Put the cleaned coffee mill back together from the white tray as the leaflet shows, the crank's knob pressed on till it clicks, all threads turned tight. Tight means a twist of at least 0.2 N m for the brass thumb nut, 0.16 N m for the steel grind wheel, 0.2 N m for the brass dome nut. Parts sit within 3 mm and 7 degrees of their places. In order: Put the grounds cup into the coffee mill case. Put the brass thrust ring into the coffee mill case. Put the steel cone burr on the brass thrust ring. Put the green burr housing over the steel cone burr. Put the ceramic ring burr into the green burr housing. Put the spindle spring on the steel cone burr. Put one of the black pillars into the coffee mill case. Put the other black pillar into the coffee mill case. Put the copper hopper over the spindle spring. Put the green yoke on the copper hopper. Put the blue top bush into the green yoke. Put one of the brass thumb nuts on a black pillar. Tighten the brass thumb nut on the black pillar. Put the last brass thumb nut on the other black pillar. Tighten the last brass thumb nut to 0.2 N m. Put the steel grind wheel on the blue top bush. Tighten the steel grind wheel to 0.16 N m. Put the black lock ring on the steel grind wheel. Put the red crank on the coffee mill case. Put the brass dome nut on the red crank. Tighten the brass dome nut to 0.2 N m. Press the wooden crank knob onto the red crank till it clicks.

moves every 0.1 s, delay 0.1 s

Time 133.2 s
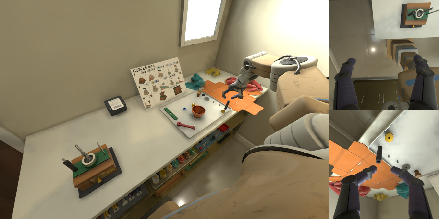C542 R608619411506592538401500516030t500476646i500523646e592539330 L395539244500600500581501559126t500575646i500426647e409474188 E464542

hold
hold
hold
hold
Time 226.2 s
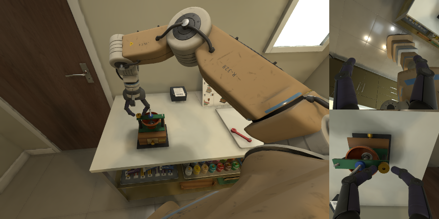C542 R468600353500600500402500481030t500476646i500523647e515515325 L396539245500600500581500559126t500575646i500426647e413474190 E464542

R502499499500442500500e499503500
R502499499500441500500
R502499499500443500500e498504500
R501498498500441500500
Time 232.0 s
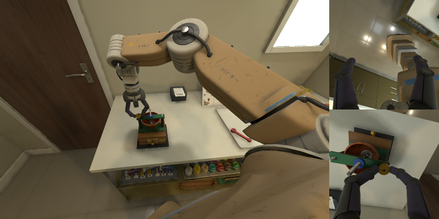C542 R468602352501600500401501486019t500482646i500517646e514520326 L396539245500600500581500559126t500575646i500426647e413474190 E464542

R501498500500558500500e498503499
R501498499500559500500e499501499
R501499499500558500500e499501499
R501499499500557500500
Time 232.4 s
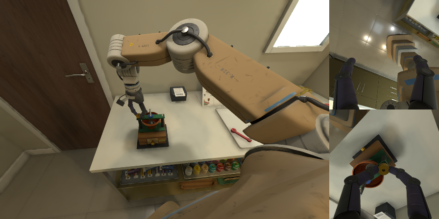C542 R468601352500600499423501564019t500481646i500517646e515520326 L396539245500600500581500559126t500575646i500426647e413474190 E464542

R501498499501558500500
R501499499501554500500e498507501
R501499499500535500500
R501498499500514501500
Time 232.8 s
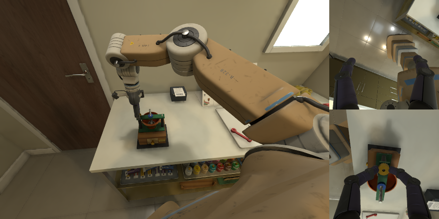C542 R468602353500600500494500600019t500481646i500516646e514522327 L396539245500600500581500559126t500575646i500426647e412474190 E464542

hold
hold
R501498499500499500500t500515494i500480491
R501496499500497500500t500505498i500493497
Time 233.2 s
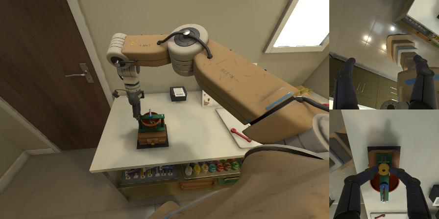C542 R468602353500600500496500600019t500481646i500516646e515522327 L396539245500600500581500559126t500575646i500426647e412474190 E464542

R501495499500488500500t500499500i500501500
R501495499500477500500t500497500i500503500
R501496498501461500500t500496500i500505500
R502497498500448500500t500495500i500506500
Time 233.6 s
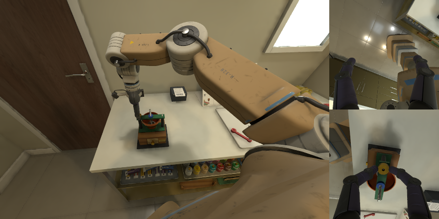C542 R467600353500600500474500596024t500478646i500518646e514521327 L396539245500600500581500559126t500575646i500426647e413474190 E464542

R502498499500441500500t500497500
R502499499500441500500t500499500
R502499499500440500500t500501500
R502499499500440500500
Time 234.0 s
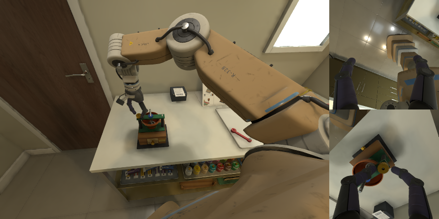C542 R468600353500600500411500545032t500475646i500524646e515518326 L396539245500600500581500559126t500575646i500426647e413474190 E464542

R502499498500441500500e498499498
R502499498500439500500e498503500
R502499499499441500500
R501499500499440500500e497502498
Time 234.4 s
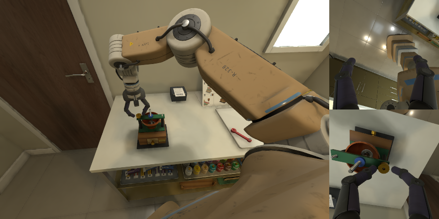C542 R468600352500600500408500461032t500476646i500524646e515516325 L396539245500600500581500559126t500575646i500426647e413474190 E464542

R501499499500441500500e498503499
R502499499500439501500e498503500
R502498499500439500500e498502499
R502499499500439500500
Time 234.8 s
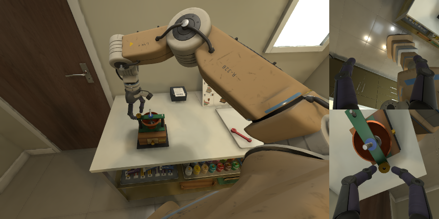C542 R468600353500600500468500405032t500476646i500524646e515516325 L396539245500600500581500559126t500575646i500426647e413474190 E464542

R501499499500440500500e498502499
R502499499500441500500e498504500
R502499499500440500500e499503500
R502499499500439500500e500502500
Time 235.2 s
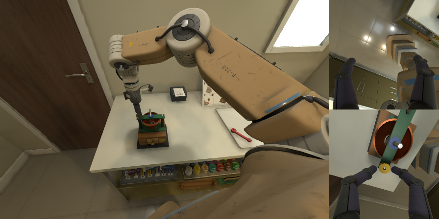C542 R468600353501600500551500414032t500476646i500524646e515516325 L396539245500600500581500559126t500575646i500426647e413474190 E464542

R502498499500440501500e500502501
R502499499500440500500e498503500
R501499499500440500500e496502498
R501499498500440500500e498502499
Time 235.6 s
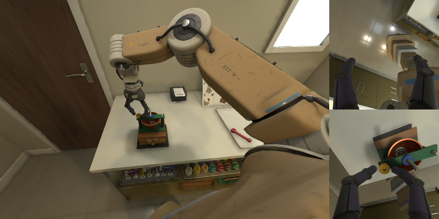C542 R468600353500600500599500483032t500476646i500524646e515516325 L396539245500600500581500559126t500575646i500426647e413474190 E464542

R501498498500440501500
R502499499500440501500e498502500
R502499499500439500500
R502501499500441500500
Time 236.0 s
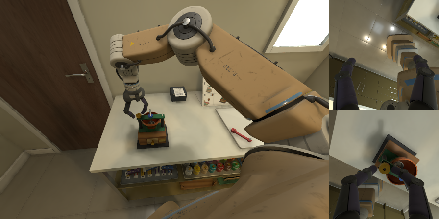C542 R468600352500600500577500564032t500476646i500524646e516515325 L396539245500600500581500559126t500575646i500426647e413474190 E464542

R501501499500441500500
R502502499500445500500
R502501499500464500500
R501500499500486501500
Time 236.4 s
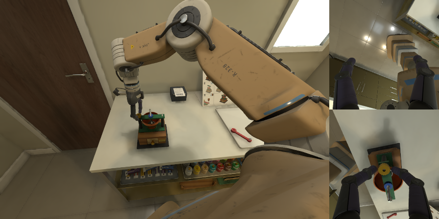C542 R468601352500600500507500600032t500476646i500524646e515512323 L396539245500600500581500559126t500575646i500426647e413474190 E464542

R501499499
hold
R502499500500500500500
hold
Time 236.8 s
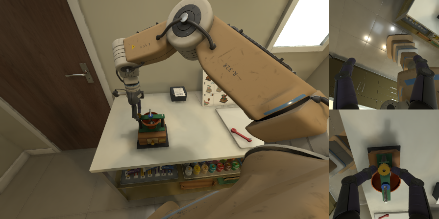C542 R468601352500600500502500600032t500476646i500524646e515512323 L396539245500600500581500559126t500575646i500426647e413474190 E464542

R501499499t500506500i500495500
hold
Rt500506500
Rt500500499i500495500
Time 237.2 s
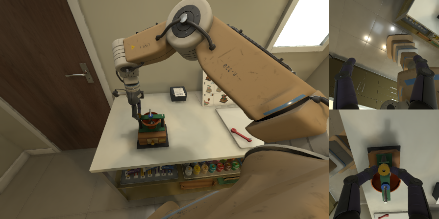C542 R468601352500600500502500600024t500480647i500520646e515512323 L396539245500600500581500559126t500575646i500426647e413474190 E464542

Ri500495500
Rt500506498i500495498
Rt500514496i500486494
Rt500521492i500477489
